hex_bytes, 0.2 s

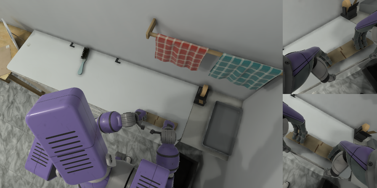R 40 1127 189, -22 96 -17, 39 25 89, 37, tips 15 21 124, 21 73 125, 4 73 125, -12 72 122. L -86 1126 245, 3 96 -29, -39 -25 -89, 35, tips 15 -22 124, 21 -72 126, 4 -72 125, -13 -71 122. Base. Camera 1965, -8 93 36, 100 8 0

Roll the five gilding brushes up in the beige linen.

80D7F37B07A58087F0A808008008007FF7ED8008007EC80180080C80080880E7B385E7F880CA9680081B8068007F18078008008008007DA800800800800
